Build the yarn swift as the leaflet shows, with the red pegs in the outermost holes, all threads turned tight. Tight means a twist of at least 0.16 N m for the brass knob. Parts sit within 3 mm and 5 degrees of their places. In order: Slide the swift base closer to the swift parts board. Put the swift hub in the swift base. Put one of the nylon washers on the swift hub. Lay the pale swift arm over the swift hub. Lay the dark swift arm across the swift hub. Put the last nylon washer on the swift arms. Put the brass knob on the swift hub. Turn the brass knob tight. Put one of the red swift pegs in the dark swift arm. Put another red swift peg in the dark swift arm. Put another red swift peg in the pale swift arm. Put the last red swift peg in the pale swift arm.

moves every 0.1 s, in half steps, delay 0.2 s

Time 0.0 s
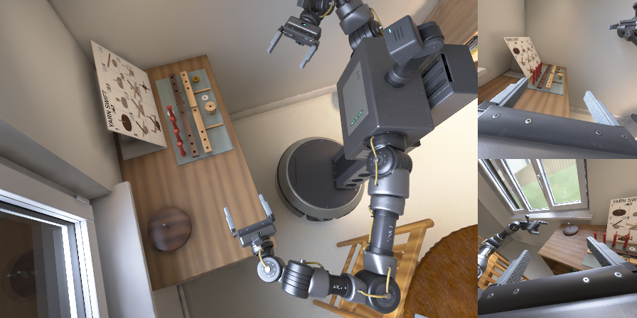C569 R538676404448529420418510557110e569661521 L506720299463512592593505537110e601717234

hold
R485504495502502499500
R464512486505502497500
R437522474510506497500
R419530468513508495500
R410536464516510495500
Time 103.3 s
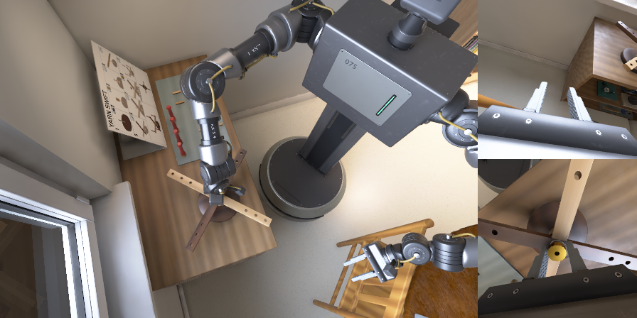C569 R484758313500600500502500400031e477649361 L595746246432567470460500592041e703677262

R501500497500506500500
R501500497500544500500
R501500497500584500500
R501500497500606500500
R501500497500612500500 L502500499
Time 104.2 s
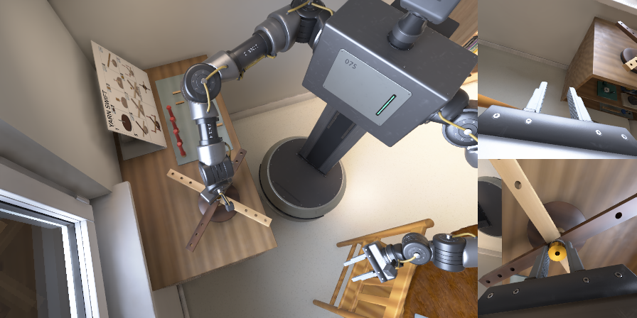C569 R484758313500600501424501434030e475656363 L595746246432567470460500592041e703677262

R502500499498612501500
R502500499500614500500 L498500501
R502500499500614500500
R502500499500614500500 L500500500
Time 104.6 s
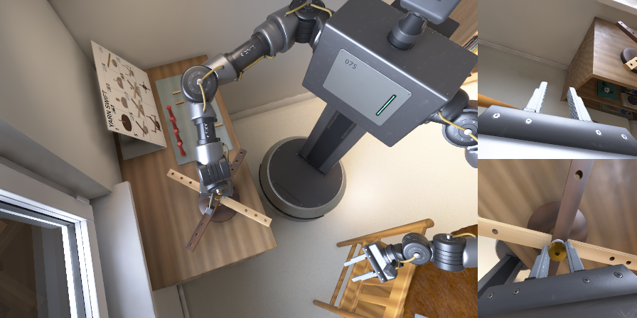C569 R484758313500600500400500508030e474661366 L595746246432567470460500592041e703677262

R502500499500612500500e499506503
R502500499500612500500
R502500499500614500500e500498500
R502498499500614500500e500500500
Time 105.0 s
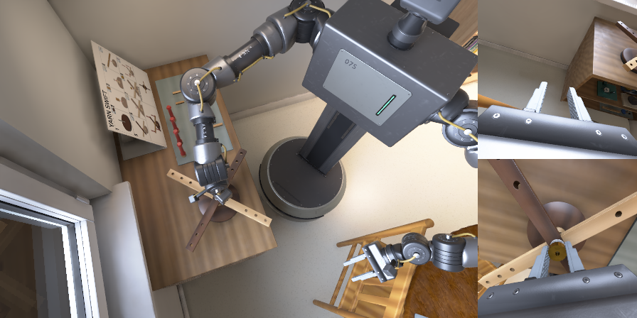C569 R484758313500600500435500576030e473666367 L595746246432567470460500592041e703677262

R502498499500612500500e501496497
R502498499500614500500e500502500
R502498499500614500500e501496497
R501498497500614500500e501498497
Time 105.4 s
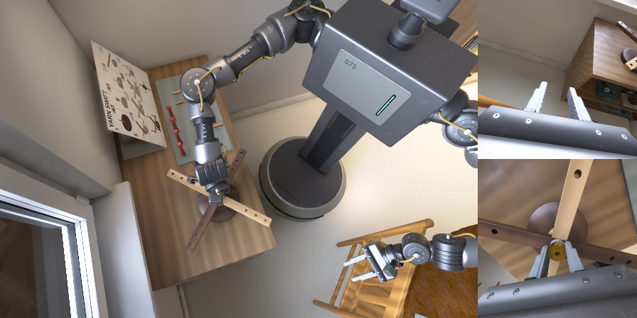C569 R484758313500600500508500600030e473665367 L595746246432567470460500592041e703677262

R501498497500614500500e501494497
R501498497500612500500e502500499
R501498497500614500500e502496499
R501498497500612500500e502500499
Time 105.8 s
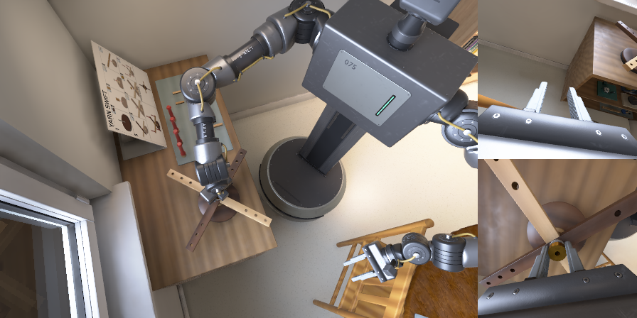C569 R484758313500600500577500564030e473665367 L595746246432567470460500592041e703677262

R501498497500612500500e501498497
R501498497500612500500e501500497
R501498497500612500500e501496497
R501498497500610500500
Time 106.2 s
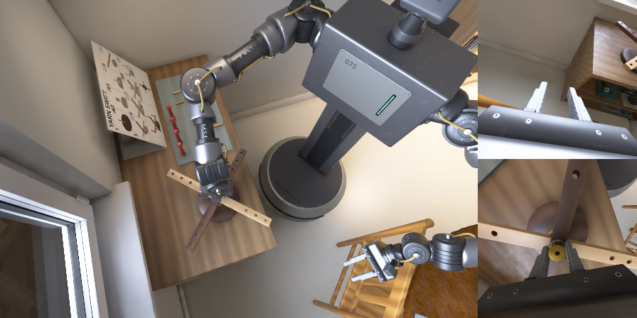C569 R484758313500600500599500490030e473665367 L595746246432567470460500592041e703677262

R501498497500596500500
R501498497500574500500
R501498497500542500500
hold
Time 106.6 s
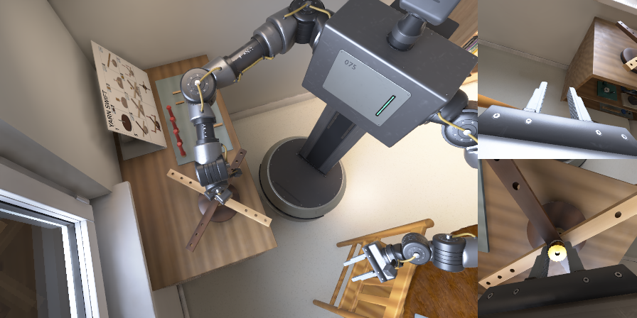C569 R484758313500600500566500425030e473667367 L595746246432567470460500592041e703677262

hold
hold
R501498497500500500510
R501498497500500500509
hold
